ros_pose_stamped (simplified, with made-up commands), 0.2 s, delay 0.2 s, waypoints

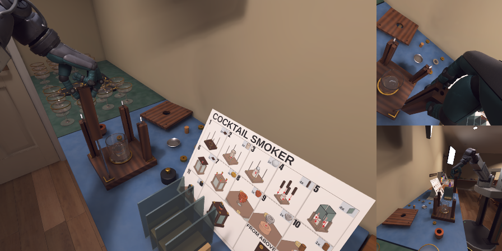R 585 322 1208, -9 0 -100, 96 -28 -9, 22, tips 16 26 122, 24 63 123, 7 64 123, -8 28 64, -17 31 56. Base. Camera 337 -225 1457, 64 52 -56, 61 -79 -2
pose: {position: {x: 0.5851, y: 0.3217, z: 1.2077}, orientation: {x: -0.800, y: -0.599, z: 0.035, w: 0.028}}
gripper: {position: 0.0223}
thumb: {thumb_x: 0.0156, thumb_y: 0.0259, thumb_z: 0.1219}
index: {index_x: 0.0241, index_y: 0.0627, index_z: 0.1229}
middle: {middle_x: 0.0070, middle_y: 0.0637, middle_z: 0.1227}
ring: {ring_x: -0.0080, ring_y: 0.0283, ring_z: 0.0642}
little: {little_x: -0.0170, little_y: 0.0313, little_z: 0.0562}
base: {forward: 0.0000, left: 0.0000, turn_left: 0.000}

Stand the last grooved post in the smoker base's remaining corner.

pose: {position: {x: 0.5835, y: 0.3205, z: 1.1997}, orientation: {x: -0.800, y: -0.599, z: 0.034, w: 0.027}}
gripper: {position: 0.0081}
thumb: {thumb_x: 0.0203, thumb_y: 0.0546, thumb_z: 0.1107}
index: {index_x: 0.0221, index_y: 0.0487, index_z: 0.1189}
middle: {middle_x: 0.0061, middle_y: 0.0526, middle_z: 0.1186}
ring: {ring_x: -0.0082, ring_y: 0.0283, ring_z: 0.0627}
little: {little_x: -0.0165, little_y: 0.0313, little_z: 0.0569}
base: {forward: 0.0000, left: -0.0001, turn_left: 0.000}
